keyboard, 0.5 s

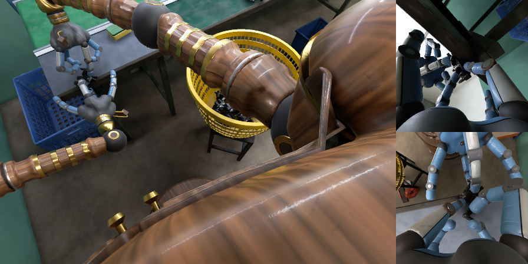R -436 598 532, 15 91 -40, -90 29 32, 15, tips 0 0 179, 34 0 132, 0 34 132, -34 0 132. L -446 616 478, -55 0 83, 0 100 0, 18, tips 0 19 177, 116 0 177, 0 -18 178, -116 0 177. Camera 1380, 0 91 41, 100 0 0

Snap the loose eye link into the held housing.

R> f13 L> x15
